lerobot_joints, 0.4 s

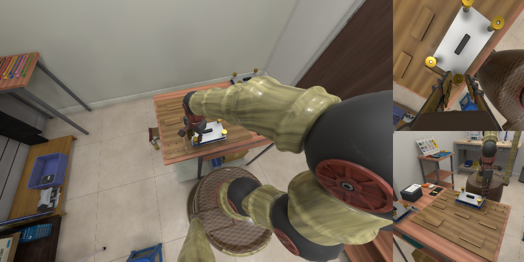R joints -20 -19 31 123 0 46 71, 345 117 101, -1 0 -100, -78 -63 1, 37. Torso joints 107. Camera 37 179 760, 46 -10 -88, -21 -98 0
{"j1.pos": -20.3, "j2.pos": -19.4, "j3.pos": 30.9, "j4.pos": 123.0, "j5.pos": 0.0, "j6.pos": 45.6, "j7.pos": 71.2, "grip.pos": 28, "t1.pos": 107.0}

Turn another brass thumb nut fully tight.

{"j1.pos": -17.9, "j2.pos": -21.6, "j3.pos": 28.5, "j4.pos": 123.1, "j5.pos": 0.1, "j6.pos": 49.8, "j7.pos": 66.4, "grip.pos": 28, "t1.pos": 107.0}
